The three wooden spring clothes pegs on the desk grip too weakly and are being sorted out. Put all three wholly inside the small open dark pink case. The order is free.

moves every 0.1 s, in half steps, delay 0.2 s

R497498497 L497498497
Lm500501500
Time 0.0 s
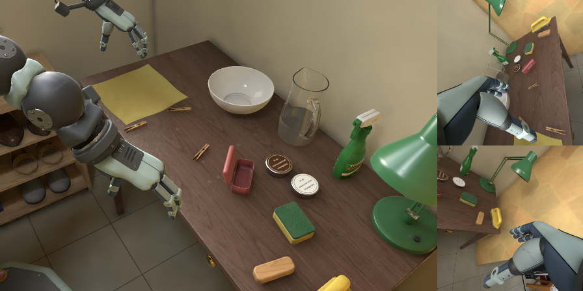C544 R483618344500600500599500485081t513490603i518589604m503590605r489590602e404554308 L453627459499600500401499515080t513510603i518411604m503410605r489410602e410548415

Li498500500m500516499r500509501
Li497500500m500537488r500536496
Li496500500m501547468r502554473
Li497500500m502535463r502544457
Lr502520462
Li499500500
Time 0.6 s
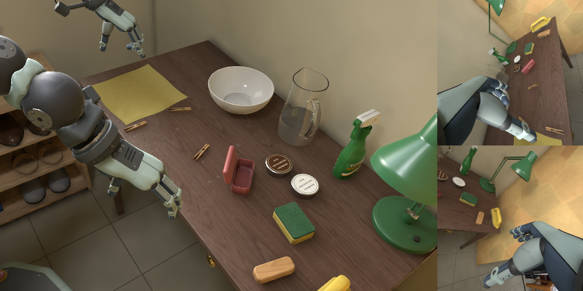C544 R483617344500600500599500485081t513490603i518589604m503590605r489590602e404554308 L453627459499600500401499515065t513510603i514411604m504455584r490457588e410548414

Lm500501494r500501494
Lm500500496r500500496
L499506501500502500500t500497501i500503501m500500497
L500518506497506500500t500493501i500507501
L500540514494514500500t500490501i500510501
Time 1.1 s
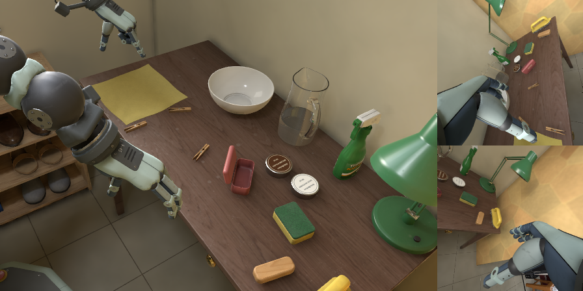C544 R483617344500600500599500485081t513490603i518589604m503590605r489590602e404554308 L453627459499600500401499515061t513511603i513411604m505463563r491467557e410548414

L503564523490522501500t500489500i500510500e516524589
L504582527489528503500t500489500i500510500e514536610
L506590528487530504500t500489500i500510500
L506590528487530504500t500489500i500511500
L506590528487532504500t500489500i500511500e509574607
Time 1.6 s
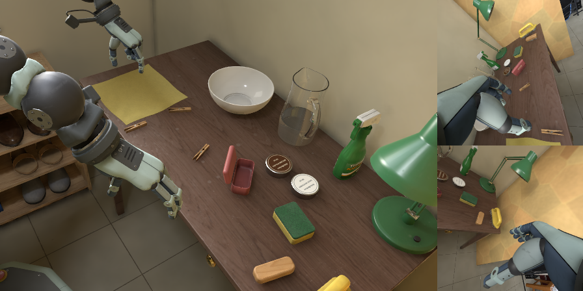C544 R483617344500600500599500485081t513490603i518589604m503590605r489590602e404554308 L454643465496600492406499533038t513496604i513426605m505464563r491467556e414553433

L506590528487532504500t500490500i500510500e500582602
L506590528489530506500t500493500i500505500
L506592528490530507500t500498500i500503500
L507592524490530507500i499500500
L504584518490528507500t500495499i500507499m500500499r500499499
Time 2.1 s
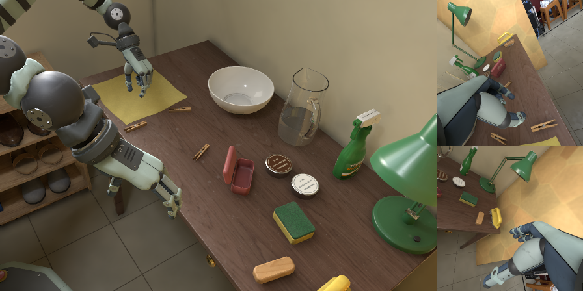C544 R482617344500600500599500485081t513490603i518589604m503590605r489590602e404554307 L456669473486597482420500560017t513482605i513440605m505464563r491467556e417575460

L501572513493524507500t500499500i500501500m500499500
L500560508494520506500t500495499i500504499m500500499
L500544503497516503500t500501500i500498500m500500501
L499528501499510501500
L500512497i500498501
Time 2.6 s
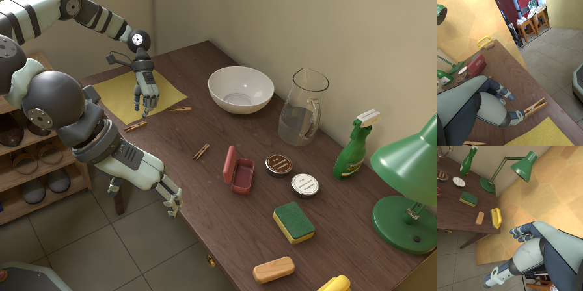C544 R483617344500600500599500485081t513490603i518589604m503590605r489590602e404554307 L456690477475594479436500577012t513478604i513443605m505463562r491466555e415604474

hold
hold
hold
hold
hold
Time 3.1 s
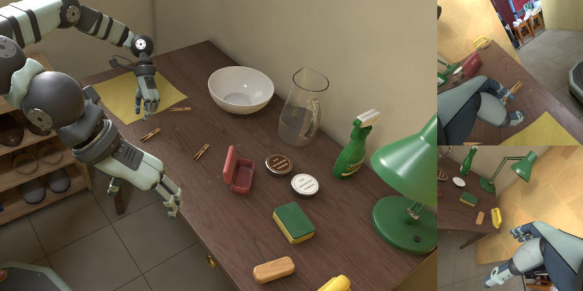C544 R483617344500600500599500485081t513490603i518589604m503590605r489590602e404554307 L456693477474594479438500579015t513480604i513441606m505464563r491466555e413611475

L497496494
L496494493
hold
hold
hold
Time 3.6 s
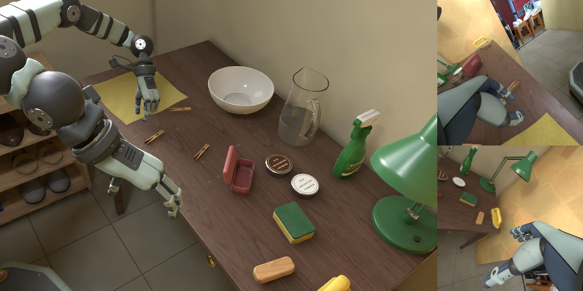C544 R483617344500600500599500485081t513490603i518589604m503590605r489590602e404554307 L456692477474594479438500579015t513480604i513441606m505464563r491466555e414610475

L503496494500498500500
L513496487500492500500
L527496476500484500500
L540496469500480500500
L545498466500478500500
L544502467500476500500
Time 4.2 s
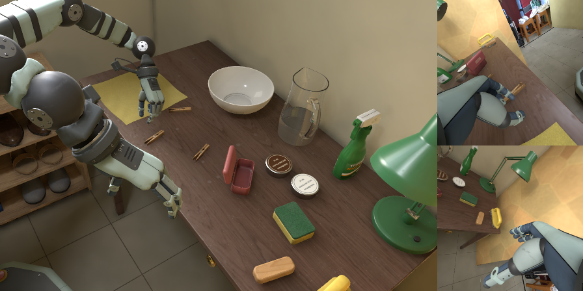C544 R483617344500600500599500485081t513490603i518589604m503590605r489590602e404554307 L461692473475594477432500573015t513480604i513441606m505464563r491466555e416608474

L531504475500482500500
L518502484500490500500
hold
L500498497501498499500
hold
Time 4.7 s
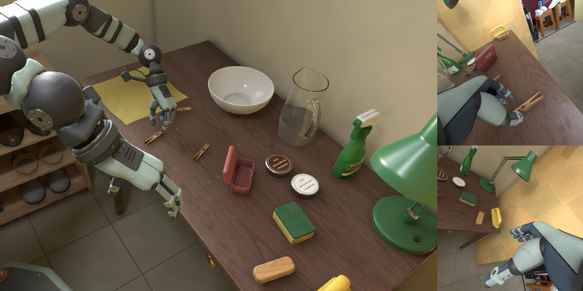C544 R483617344500600500599500485081t513490603i518589604m503590605r489590602e404554307 L470693467478594473422500562015t513480604i513441606m505464563r491466555e420606470

hold
hold
L497502497
L497506497
L497508497
L497508497
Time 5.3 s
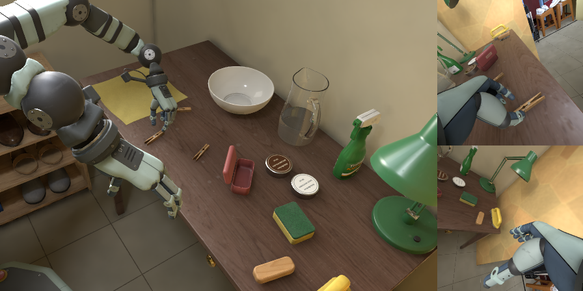C544 R483617344500600500599500485081t513490603i518589604m503590605r489590602e404554307 L471694467479594473421500562015t513480604i513441606m505464563r491466555e421605470

L497508497
L499508496
L497508497
L497508497
L497508497
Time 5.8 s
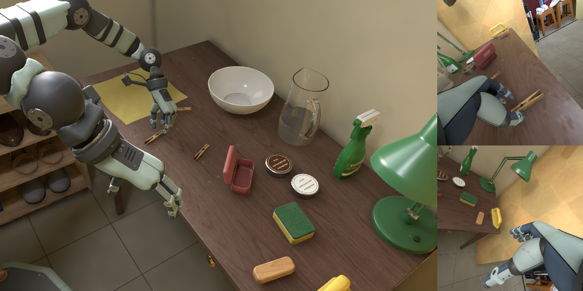C544 R483617344500600500599500485081t513490603i518589604m503590605r489590602e404554307 L471697467479594473421500562015t513480604i513441606m505464563r491466555e421608470

L497508497
L497506497
L496506499
L499506499
L497506497
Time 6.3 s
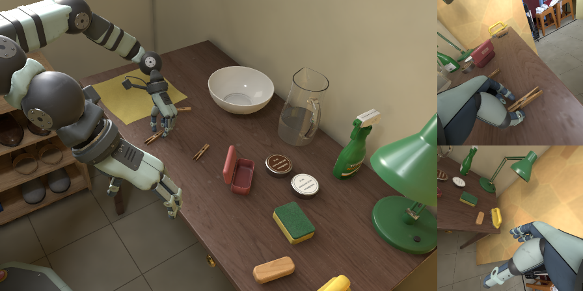C544 R483617344500600500599500485081t513490603i518589604m503590605r489590602e404554307 L471700467479594473421500562015t513480604i513441606m505464563r491466555e421611470

L496496499
hold
hold
L496498496
hold
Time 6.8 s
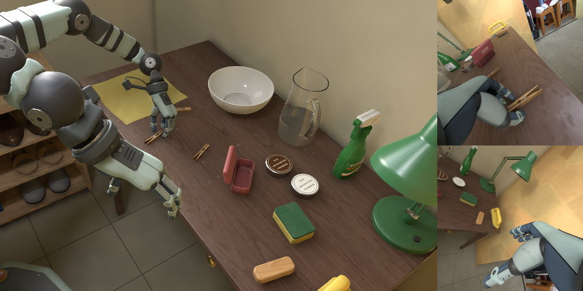C544 R483617344500600500599500485081t513490603i518589604m503590605r489590602e404554307 L471700467479594473421500562015t513480604i513441606m505464563r491466555e421611470

hold
L500496497t500498501i500503500
Lt500496501i500506500
L499496499t500495500
Lt500494500i500506500
